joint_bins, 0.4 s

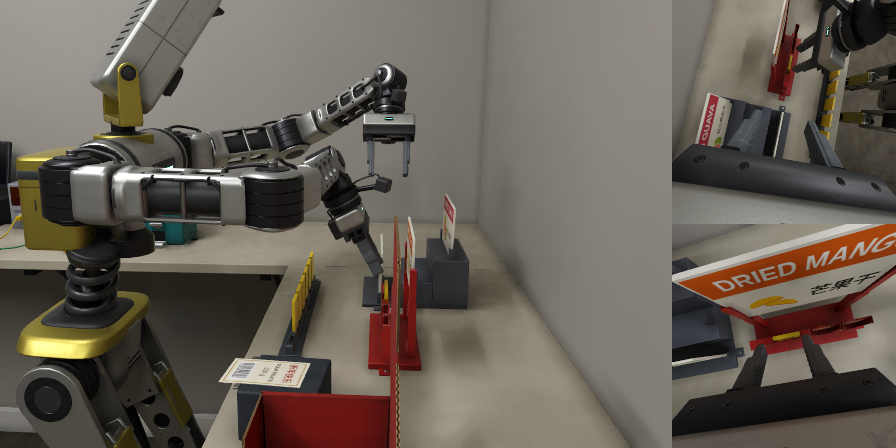R joints 89 9 -88 92 -118 88 84, 495 37 991, 46 0 -89, 0 -100 0, 50. L joints 92 42 -61 70 -74 105 -55, 518 218 1144, 0 -46 -89, -100 1 0, 60. Torso joints 419. Base. Camera 487 -1107 1331, -6 97 -22, 100 6 0

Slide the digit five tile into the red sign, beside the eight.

124 116 124 182 123 159 189 115 128 128 128 128 128 128 128 140 128 128 128 128
